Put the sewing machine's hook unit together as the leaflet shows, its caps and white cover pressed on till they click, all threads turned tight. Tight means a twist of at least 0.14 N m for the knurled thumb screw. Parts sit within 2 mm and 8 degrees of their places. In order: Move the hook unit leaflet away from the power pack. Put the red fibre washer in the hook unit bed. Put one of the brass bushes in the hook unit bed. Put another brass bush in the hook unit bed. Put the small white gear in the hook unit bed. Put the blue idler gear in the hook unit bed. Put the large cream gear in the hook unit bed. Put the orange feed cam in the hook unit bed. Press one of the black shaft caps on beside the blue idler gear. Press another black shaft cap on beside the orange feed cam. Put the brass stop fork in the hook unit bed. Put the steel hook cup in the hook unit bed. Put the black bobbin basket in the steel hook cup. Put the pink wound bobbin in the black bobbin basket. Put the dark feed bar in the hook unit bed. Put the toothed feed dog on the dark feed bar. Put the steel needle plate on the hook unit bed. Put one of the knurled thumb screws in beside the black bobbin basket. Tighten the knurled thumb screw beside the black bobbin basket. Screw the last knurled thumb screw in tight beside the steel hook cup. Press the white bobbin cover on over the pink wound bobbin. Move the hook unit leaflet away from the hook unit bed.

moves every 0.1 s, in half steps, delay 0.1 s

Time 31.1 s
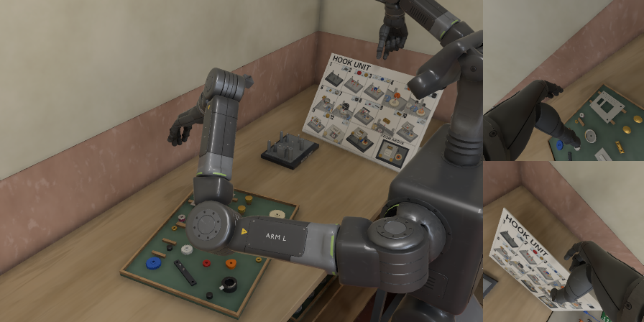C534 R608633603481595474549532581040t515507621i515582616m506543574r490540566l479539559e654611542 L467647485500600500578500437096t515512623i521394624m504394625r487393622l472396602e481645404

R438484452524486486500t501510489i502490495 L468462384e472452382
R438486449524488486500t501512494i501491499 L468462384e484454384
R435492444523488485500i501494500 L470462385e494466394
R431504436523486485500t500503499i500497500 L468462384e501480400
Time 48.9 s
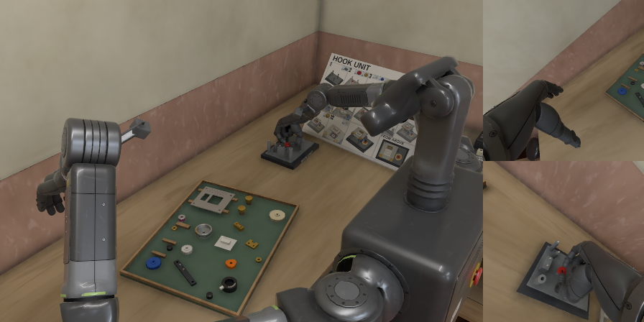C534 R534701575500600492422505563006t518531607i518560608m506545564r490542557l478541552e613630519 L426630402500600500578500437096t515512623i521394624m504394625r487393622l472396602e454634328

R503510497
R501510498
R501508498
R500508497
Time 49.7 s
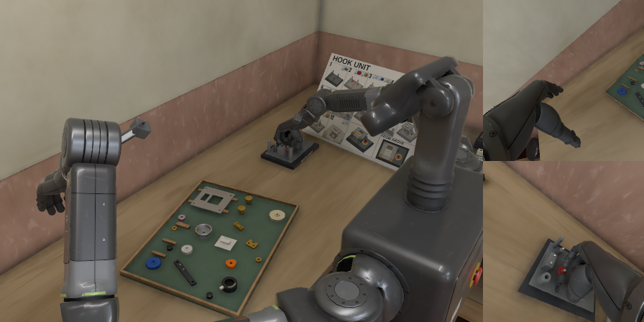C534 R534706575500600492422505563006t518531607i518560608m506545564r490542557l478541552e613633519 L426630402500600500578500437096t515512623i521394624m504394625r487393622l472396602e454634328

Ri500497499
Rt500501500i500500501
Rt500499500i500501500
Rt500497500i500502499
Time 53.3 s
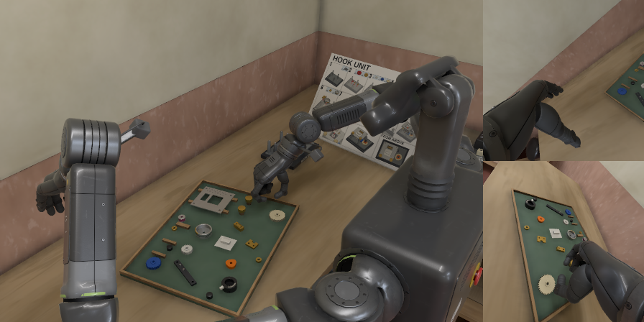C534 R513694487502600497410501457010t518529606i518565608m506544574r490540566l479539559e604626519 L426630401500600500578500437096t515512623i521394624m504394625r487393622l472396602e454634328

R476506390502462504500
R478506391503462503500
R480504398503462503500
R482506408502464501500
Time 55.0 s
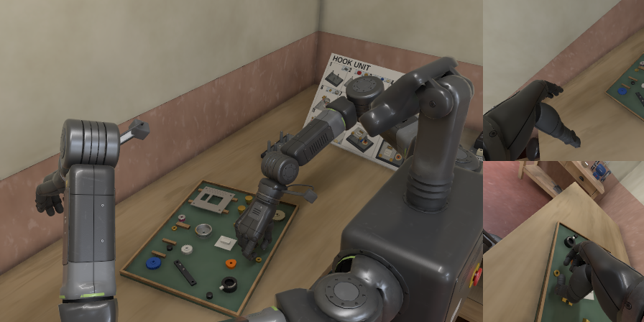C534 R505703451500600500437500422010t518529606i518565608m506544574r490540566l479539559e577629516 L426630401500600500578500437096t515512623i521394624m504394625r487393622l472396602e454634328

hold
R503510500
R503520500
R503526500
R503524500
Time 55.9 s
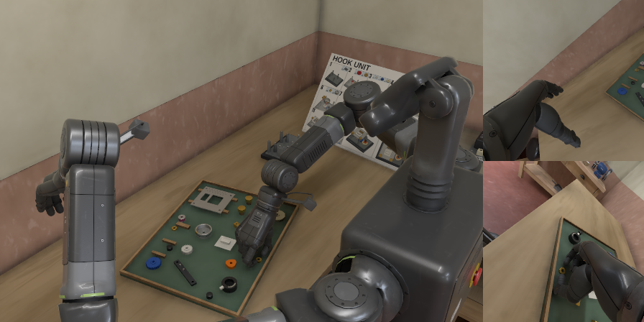C534 R505710451500600500437500422010t518529606i518565608m506544574r490540566l479539559e576634516 L426630401500600500578500437096t515512623i521394624m504394625r487393622l472396602e454634328

hold
Rt499503500i500497500
Rt500505500i501495500
Ri501495500
Rt500503500i501495500
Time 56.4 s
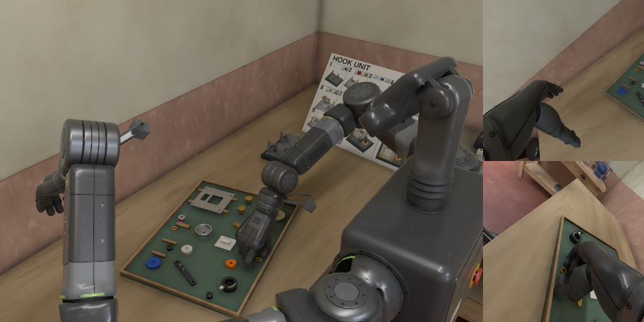C534 R505710451500600500437500422005t518532607i518561608m506544574r490540566l479539559e576634516 L426630401500600500578500437096t515512623i521394624m504394625r487393622l472396602e454634328

Ri500495500
Rt500497499i500499499
Rt500500498i500498498m500500499r500500498l500501499
Rt501502498i501497498m500500497r500500497l501500497
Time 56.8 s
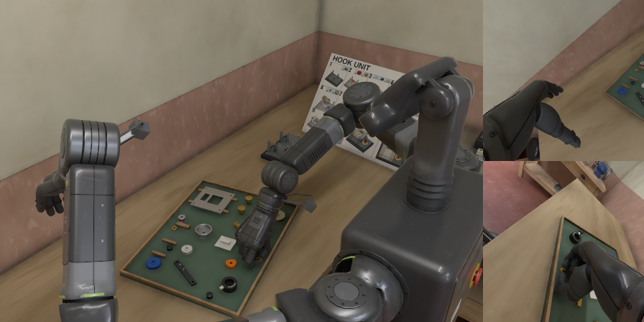C534 R505710451500600500437500422004t517532606i518558608m506544574r490540566l479539559e576634516 L426630401500600500578500437096t515512623i521394624m504394625r487393622l472396602e454634328

Rt500504499i500496498l501501497
Rm500500497r500500497
Ri501496498m500500497r500500497l500500498
Rm500500497l500500498
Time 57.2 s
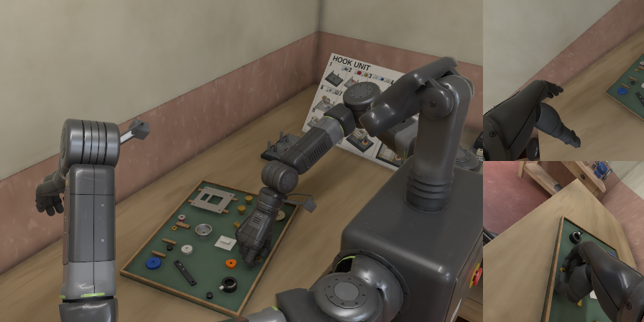C534 R505710451500600500437500422002t518533606i518558608m506544571r490540562l479540556e576634516 L426630401500600500578500437096t515512623i521394624m504394625r487393622l472396602e454634328

Rm500500497r500500497l500500498
hold
R501488498m500500497r499501498l500501498
R503470500
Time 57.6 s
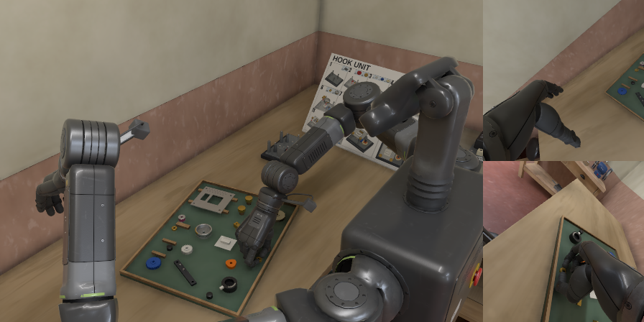C534 R505710451500600500437500422002t518533606i519558608m507544567r491540559l479540554e576633516 L426630401500600500578500437096t515512623i521394624m504394625r487393622l472396602e454634328

R505446507e513470503
R508428519m500501499r500501499l500501499e526462506
R512430539500512500500e548462511
R517454555499532502500e562468512 Le499504504
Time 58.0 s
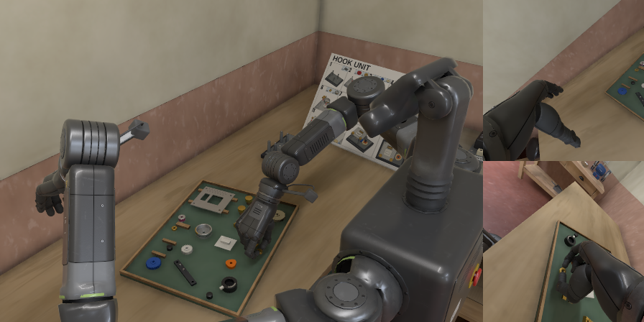C534 R506699454500600500437500423002t518533606i519558608m507544565r490541558l478541552e581627517 L426630401500600500578500437096t515512623i521394624m504394625r487393622l472396602e454634328

R523476576500550500500
R528492595500558500500
R530488609500562500500
R531492613500562500500
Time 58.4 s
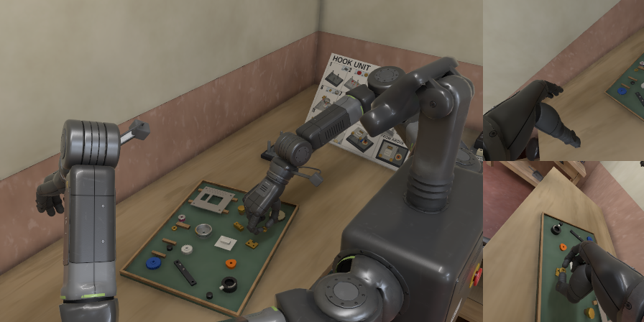C534 R510695469500600500415500447003t518533606i519558608m507545565r490541558l478541552e598624519 L426630401500600500578500437096t515512623i521394624m504394625r487393622l472396602e453634329

R531490613500562500500e584498499
R531492613500562500500e578500496
R531490613501560498500e569504494
R531492613501560498500e558508493
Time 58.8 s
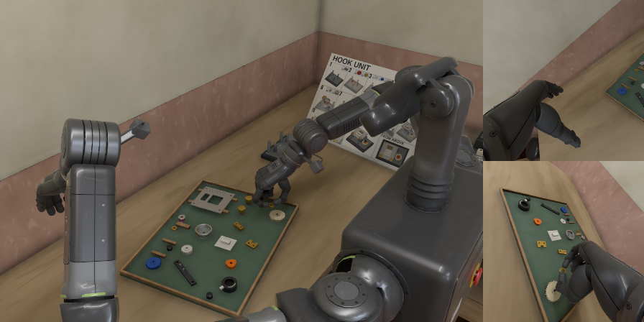C534 R516694491500600499401500487003t518533606i519558608m507545565r490541558l478541552e613624519 L426630401500600500578500437096t515512623i521394624m504394625r487393622l472396602e453634329

R531490613503562500500e550508492
R530492612502562501500e545506493
R530492612500562500500
R530492615500562500500
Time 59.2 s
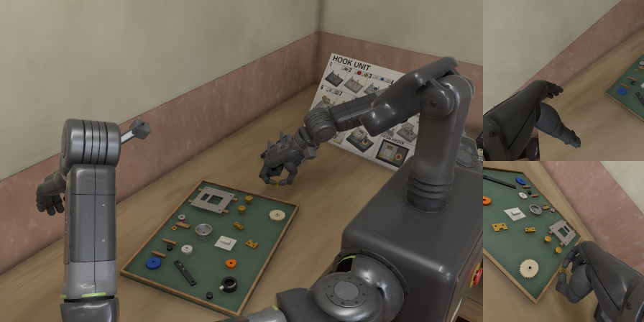C534 R522692514500600500404500528003t518533606i519558608m507545565r490541558l478541552e622626517 L426630401500600500578500437096t515512623i521394624m504394625r487393622l472396602e453634329

R530492612501562498500
R530490612501562498500
R530490612501562498500e494496501
R530490612503560500500e487494503
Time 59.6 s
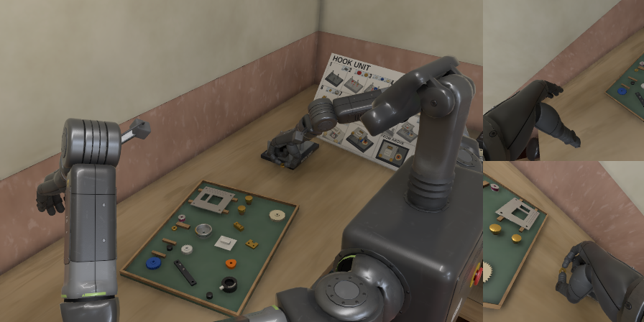C534 R527691536500600499424501565003t518533606i519558608m507545565r490541558l478541552e624627517 L426630402500600500578500437096t515512623i521394624m504394625r487393622l472396602e453634329

R530490612503560500500e482490503
R530492612501562498500
R528490611500562500500
R528490611500562500500
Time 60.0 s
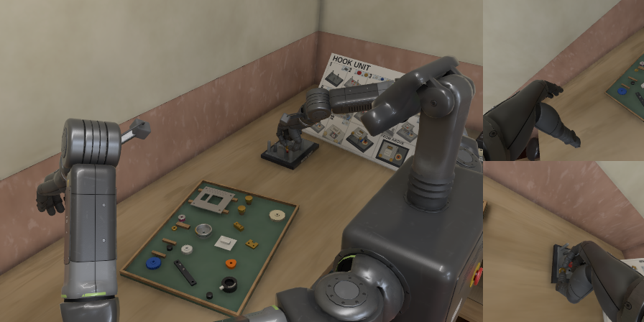C534 R533690558500600499456501590003t518533606i519558608m507545565r490541558l478541552e619625518 L426630402500600500578500437096t515512623i521394624m504394625r487393622l472396602e453634329

R528494602503558500500
R522498580503554500500e450496508
R516514557501540498500e455500505
R510534539e466508503
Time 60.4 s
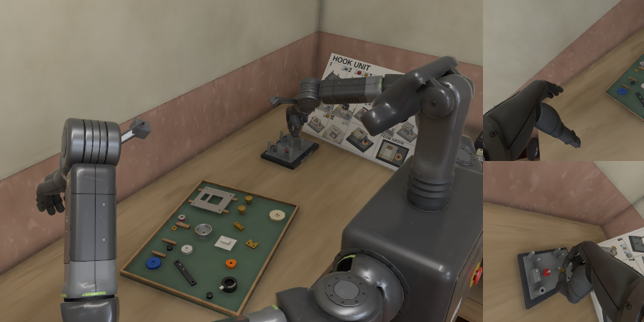C534 R538689577500600500493500600003t518533606i519558608m507545565r490541558l478541552e610625519 L426630402500600500578500437096t515512623i521394624m504394625r487393622l472396602e453634329

R507550523501506498500
R505550509
R502534501
hold
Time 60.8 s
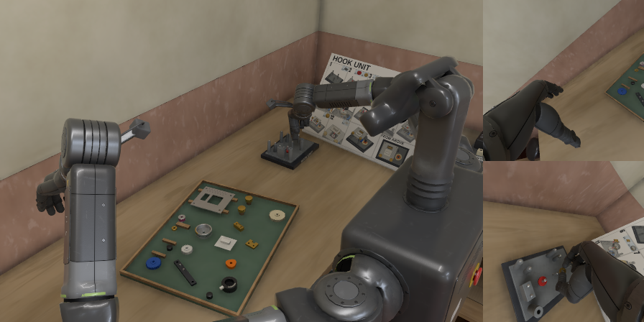C534 R539698581501600500499500600003t518533606i519558608m507545565r490541558l478541552e607629520 L426630402500600500578500437096t515512623i521394624m504394625r487393622l472396602e453634329

R500502497
hold
hold
hold
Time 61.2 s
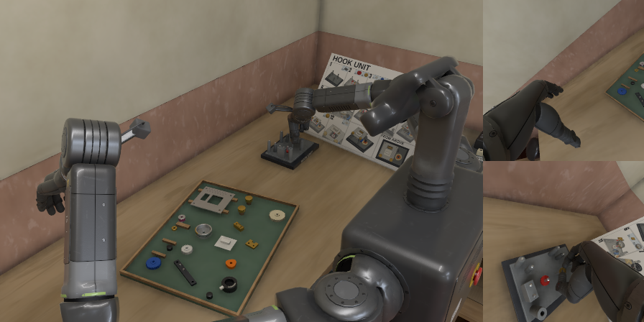C534 R539700581500600500498500600003t518533606i519558608m507545565r490541558l478541552e607629520 L426630402500600500578500437096t515512623i521394624m504394625r487393622l472396602e453634329

hold
hold
R500496497
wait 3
R501498498500500503500
R504502498501500508500
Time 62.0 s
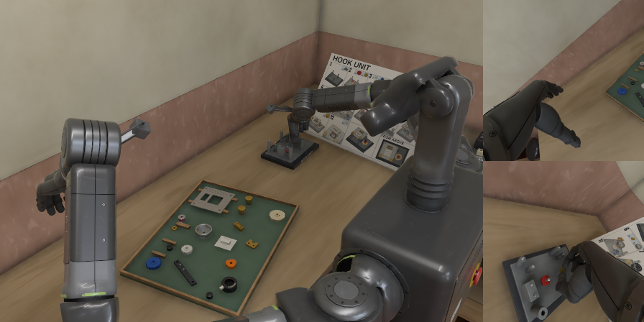C534 R539700581500600500498500600003t518533606i519558608m507545565r490541558l478541552e607629520 L426630402500600500578500437096t515512623i521394624m504394625r487393622l472396602e453634329

R504506498500500513500
R504508498500500510500
R503508500
R501510498
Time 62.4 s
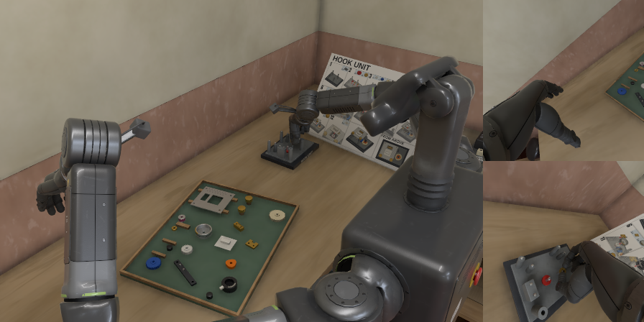C534 R539701581494600500498500600003t518533606i519558608m507545565r490541558l478541552e609630519 L426630402500600500578500437096t515512623i521394624m504394625r487393622l472396602e453634329

R501510498
R501510498
R501508498
R501504498
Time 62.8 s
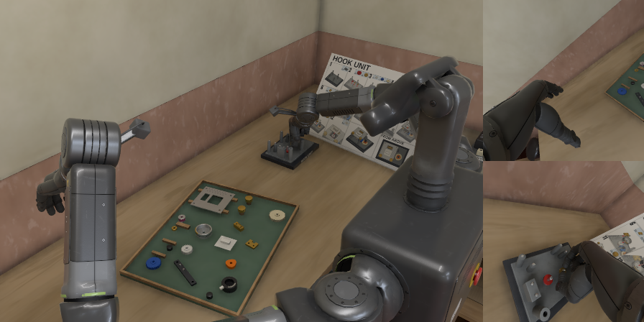C534 R539704581494600500498500600003t518533606i519558608m507545565r490541558l478541552e609631520 L426630402500600500578500437096t515512623i521394624m504394625r487393622l472396602e453634329

Ri500497499r500501500
Rt500501500i500499500
Rt500499500i500501500r500499500
R501498498t500498500r500499500
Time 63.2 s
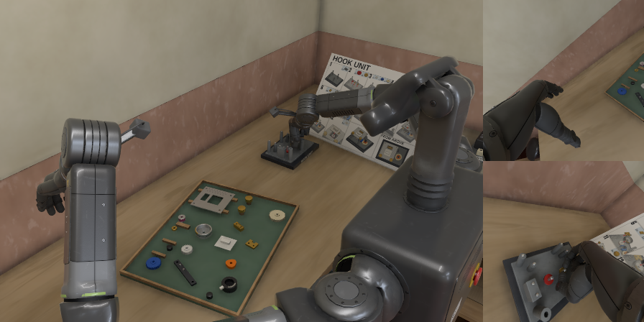C534 R539704581494600500498500600003t518533606i519558608m507545565r490542558l478541552e609631520 L426630402500600500578500437096t515512623i521394624m504394625r487393622l472396602e453634329

Rt500497500i500503500
Rt500499500
Ri500502500m500500501
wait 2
R501478498
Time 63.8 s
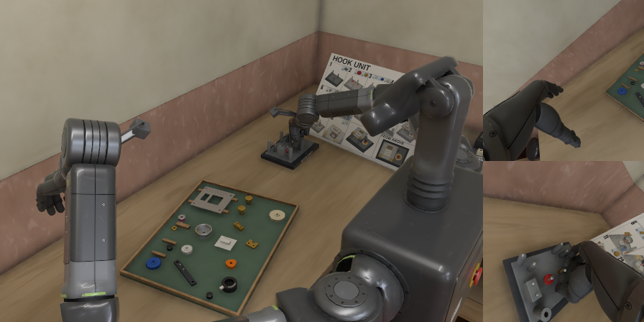C534 R539704581494600500498500600006t518531606i519561608m506545565r490541558l478541552e609631520 L426630402500600500578500437096t515512623i521394624m504394625r487393622l472396602e453634329

R500456497
R496428492i500501500m500499502r500500502l500499501e514470496
R488420483t500498500i499503500m500499505l500500503
R466436459500498500500t500497500i499503500m500500506r500499506l500499504
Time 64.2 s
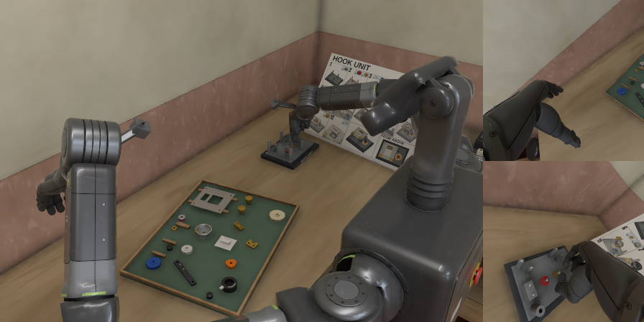C534 R538693580494600500498500600007t518531606i518563608m506544568r490541559l478541553e611627519 L426630402500600500578500437096t515512623i521394624m504394625r487393622l472396602e453634329

R445466435500496500500m500500505
R428490418501494498500m500500504r500500504e462488502
R423500414500496497500r500500502l500500502e448488501
R423504411500496497500r500500502e439488499
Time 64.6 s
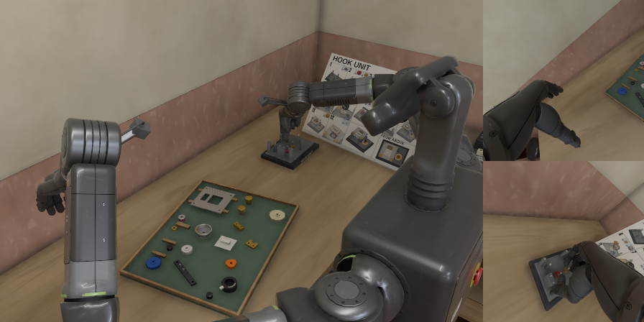C534 R525689566495600500495499600010t518529606i518565608m507544574r490540565l478540556e604624519 L426630402500600500578500437096t515512623i521394624m504394625r487393622l472396602e453634329

R422504408498496499500e437490498
R424504410500494500500l501499502e434490495
R423506411
R423504411500496497500
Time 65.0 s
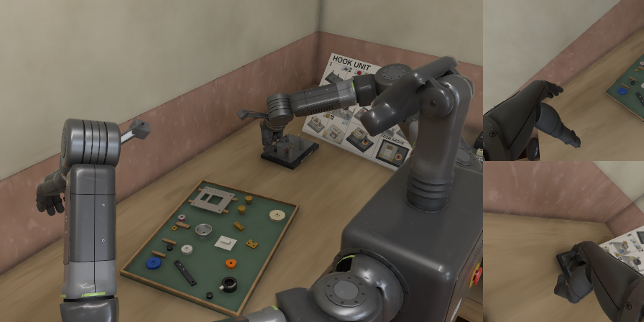C534 R510690549495600500493499600010t518529606i518565608m507544574r490540566l479539559e592622518 L426630401500600500578500437096t515512623i521394624m504394625r487393622l472396602e453634329

R423506411500496497500
R423504411500494497500e417498479
R423504411e416496473
R423504411500496500500e413500468
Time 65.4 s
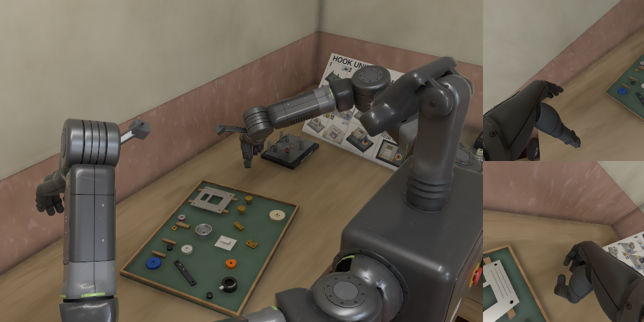C534 R495692531497600500490500599010t518529606i518565608m507544574r490540566l479539559e575622514 L426630401500600500578500437096t515512623i521394624m504394625r487393622l472396602e453634329

R424504412500496500500e415508465
R424506412500494500500e415510459
R424506412e415506452
R424504412500496497500
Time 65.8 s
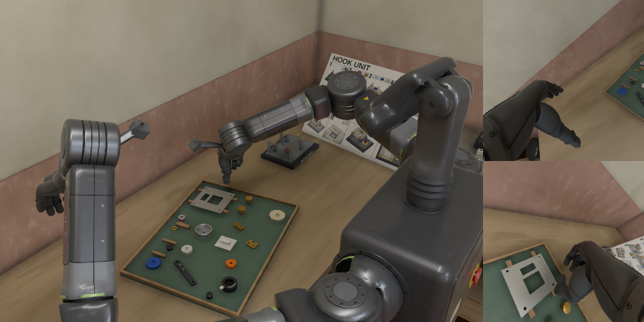C534 R479693514497600500487500599010t518529606i518565608m507544574r490540566l479539559e559623506 L426630401500600500578500437096t515512623i521394624m504394625r487393622l472396602e453634329

R424504412500496497500
R424504412501494498500
R424506412500494500500
R426504414e428516421
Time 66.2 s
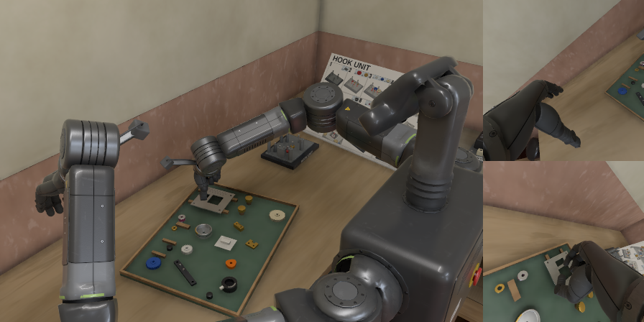C534 R464694497499600500483500599010t518529606i518565608m507544574r490540566l479539559e543627494 L426630401500600500578500437096t515512623i521394624m504394625r487393622l472396602e453634329

R428506418500496500500e429530416
R437512428500496500500e441546424
R455526445500496500500e457560439
R474534469e476556460
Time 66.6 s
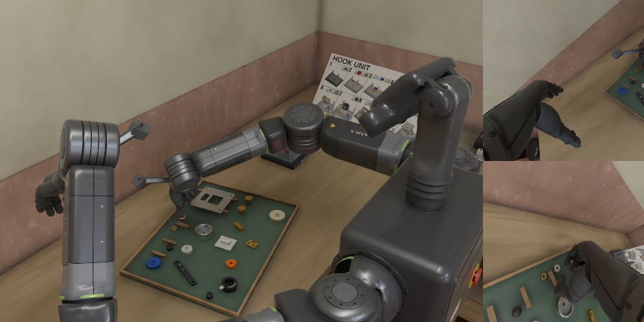C534 R451697483500600500481500598010t518529606i518565608m507544574r490540566l479539559e532634479 L426630401500600500578500437096t515512623i521394624m504394625r487393622l472396602e453634329

R490536487e489548478
R500524497e493532489
hold
hold
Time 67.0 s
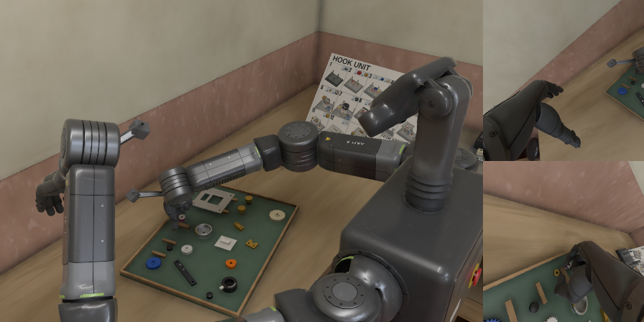C534 R449703481500600500481500598010t518529606i518565608m507544574r490540566l479539559e531641477 L426630401500600500578500437096t515512623i521394624m504394625r487393622l472396602e453634329

hold
hold
hold
hold
R506498502
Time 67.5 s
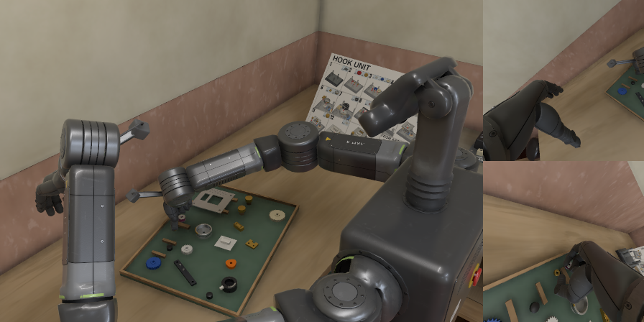C534 R449703481500600500481500598010t518529606i518565608m507544574r490540566l479539559e531641477 L426630401500600500578500437096t515512623i521394624m504394625r487393622l472396602e453634329

hold
hold
hold
R502508501
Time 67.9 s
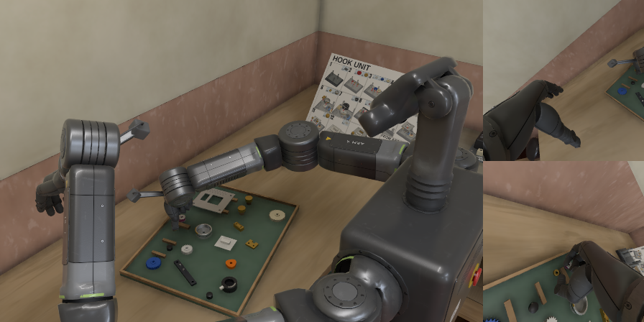C534 R450703481500600500481500598010t518529606i518565608m507544574r490540566l479539559e531641478 L426630401500600500578500437096t515512623i521394624m504394625r487393622l472396602e453634329

R502520501
R502526501e498530490
R502524501e499530492
R503520500e499528492
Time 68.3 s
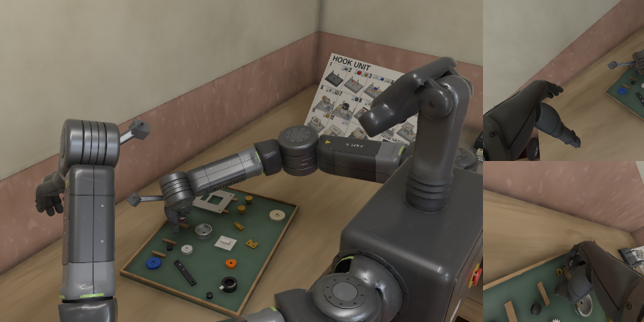C534 R449707481500600500481500598010t518529606i518565608m507544574r490540566l479539559e531645477 L426630401500600500578500437096t515512623i521394624m504394625r487393622l472396602e453634329

R503516500e496520492
R503510500e499514494
hold
hold
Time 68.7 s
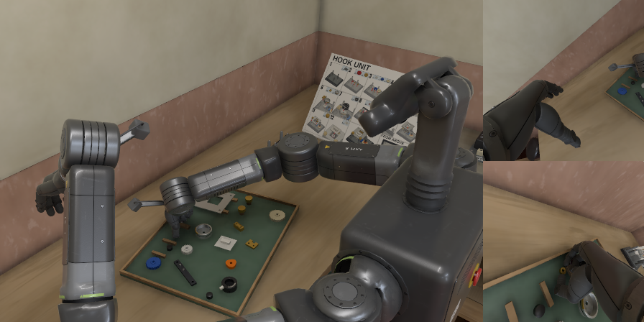C534 R449710481500600500481500598010t518529606i518565608m507544574r490540566l479539559e531648476 L426630401500600500578500437096t515512623i521394624m504394625r487393622l472396602e453634329

hold
Rt500505500i501495500
hold
Ri500495500
Rt500502500i500495500
Ri500495500
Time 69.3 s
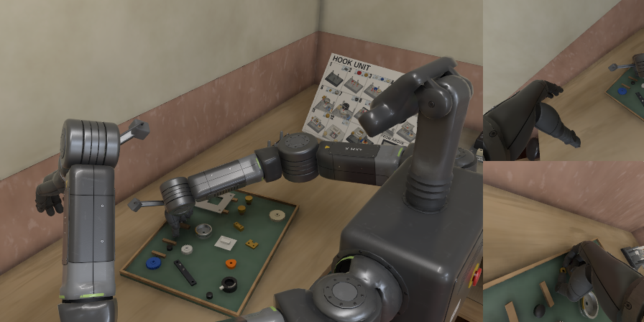C534 R449710481500600500481500598003t518533606i518560608m507544574r490540566l479539559e531648476 L426630401500600500578500437096t515512623i521394624m504394625r487393622l472396602e453634329

Rt500498499i500499499
Rt500501498i500498497m500500499r500500498l500500499
Ri500498498m500500497r500500497l500500497
Rt500502500r500500497
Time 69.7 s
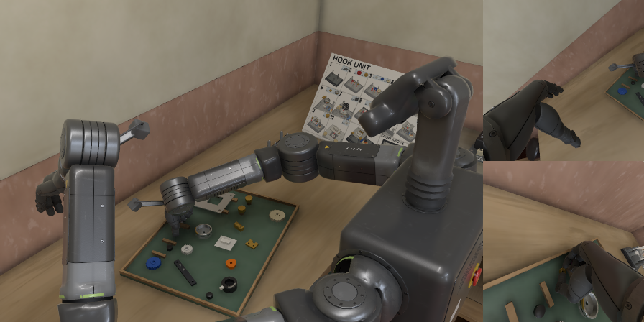C534 R449710481500600500481500598003t517533606i518558607m507544573r490540565l479539559e531648476 L426630401500600500578500437096t515512623i521394624m504394625r487393622l472396602e453634329

Rt500501500m500500497r500500497l500500498
R504498501m500500497r500501498l500501498
hold
Ri500497499r500501499
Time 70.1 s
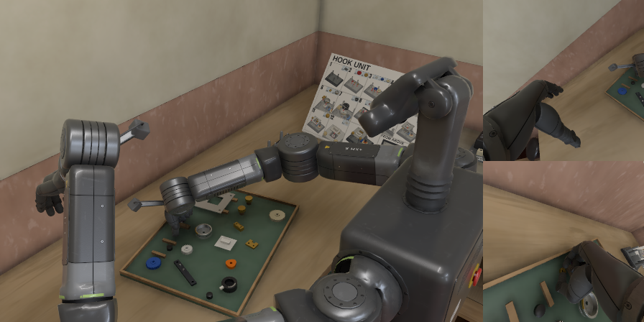C534 R449710481500600500481500598002t518533606i518558608m507544569r490541561l478540555e531648476 L426630401500600500578500437096t515512623i521394624m504394625r487393622l472396602e453634329

R504496501t500502499m500500499r500501499
R504478501i500496499m500500498r500501498l500500499
R506458502t500503498i501495498m500500497l500501498
R512432510r499500498
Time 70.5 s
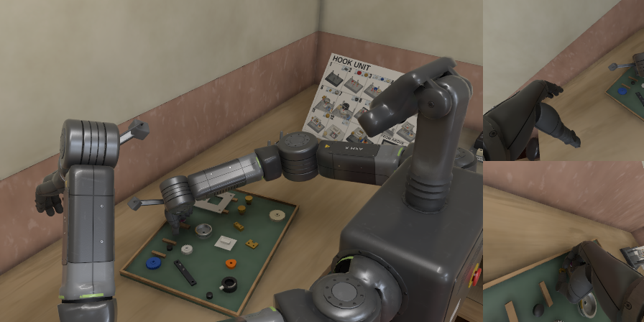C534 R450706481500600500481500598002t518533606i518558608m507544567r490542560l478541554e531646477 L426630401500600500578500437096t515512623i521394624m504394625r487393622l472396602e453634329

R522424523t500501499i501496498l501500500
R543440545500494500500m500500501r500500501
R561466568498486499500m500500502e561478586
R574486583498482499500l500500501e579484596
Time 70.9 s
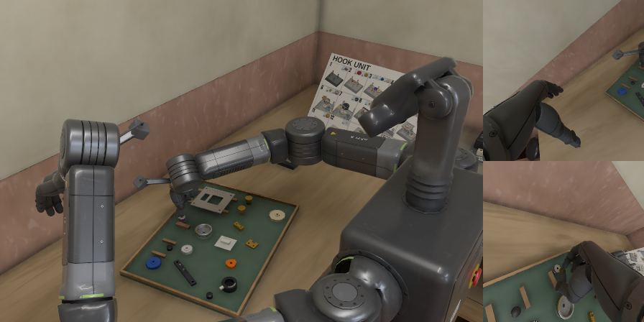C534 R456696489500600500477500597002t518533606i519558608m507544567r490542560l479541554e539641489 L426630401500600500578500437096t515512623i521394624m504394625r487393622l472396602e453634329

R579490587500482500500e584488589
R580492586500484500500e594492581
R581490587500484500500e596492573
R580490588500484500500e598492564
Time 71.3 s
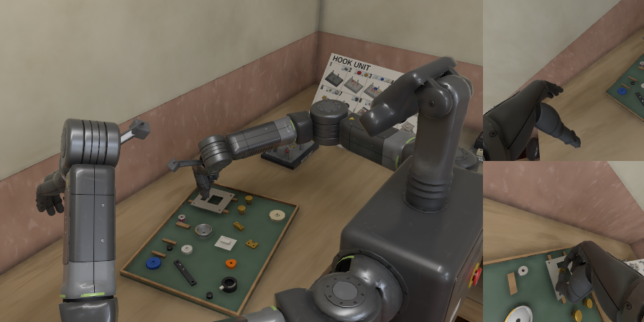C534 R471694506500600500466500594002t518533606i519558608m507544567r490542560l478541554e557638506 L426630401500600500578500437096t515512623i521394624m504394625r487393622l472396602e453634329

R580492588500484500500e599494555
R580492588498484499500e599494547
R580492588498484499500e602494539
R579492587500484500500e596496531
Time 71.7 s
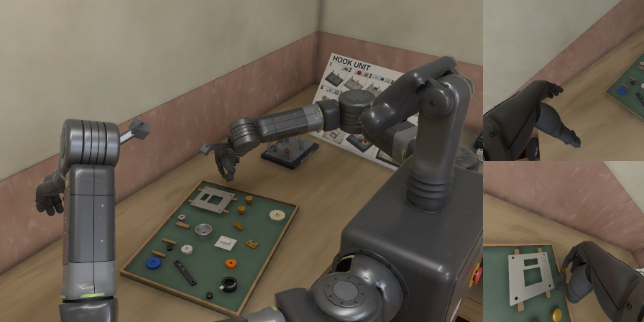C534 R487693523500600500455500590002t518533606i519558608m507544567r490542560l478541554e576637515 L426630401500600500578500437096t515512623i521394624m504394625r487393622l472396602e453634329

R580490588500484500500e601496525
R580492588500484500500e596496519
R580490588500484500500e591496512
R580492588500484500500e587496507
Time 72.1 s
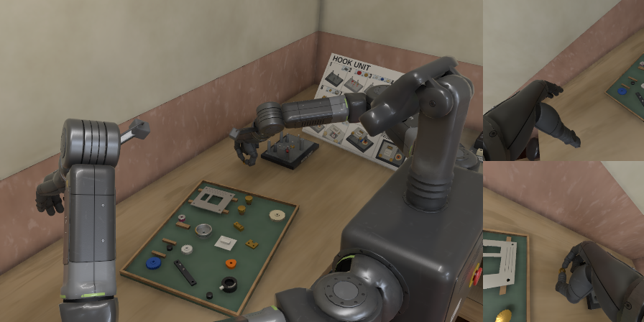C534 R502692541500600500446500584002t518533606i519558608m507544567r490542560l478541554e595636520 L426630401500600500578500437096t515512623i521394624m504394625r487393622l472396602e453634329

R580490588500484500500e581498502
R580492588500484500500e577498498
R579492587500484500500t500502498e565498496
R579492587502484501500
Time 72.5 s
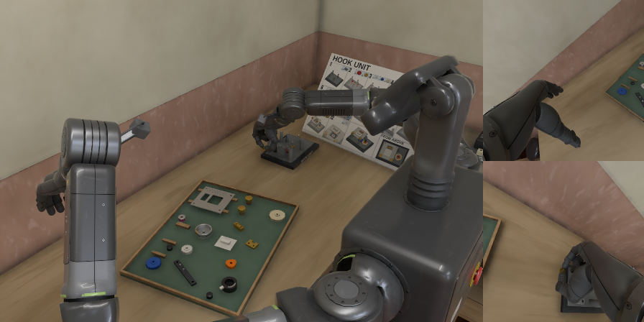C534 R515690556500600500438500578002t518533606i519558608m507544567r490542560l478541554e606636520 L426630402500600500578500437096t515512623i521394624m504394625r487393622l472396602e453634329

R579490587502484501500t500503498m500500499r500500499l500500499
R580490588502482501500i501495497r500500498
R578492584500482500500m500501498l500500498
R575492582500484500500i501495498
